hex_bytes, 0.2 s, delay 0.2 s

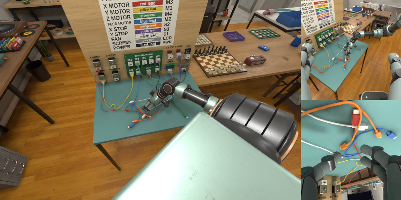R -23 658 480, -53 84 12, -38 -11 -92, 32, tips 0 -25 145, 12 24 147, -12 24 147. L -351 192 113, 70 29 65, 68 0 -73, 126, tips 0 75 145, 12 -74 147, -12 -74 147. Base. Camera 746, 0 78 62, 100 0 0

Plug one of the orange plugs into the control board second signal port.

8348698CA7637A97B9E678008168008007EC7FE8007EC7FE7FD7FB7FD800800800000800800800800800800800800800800800800
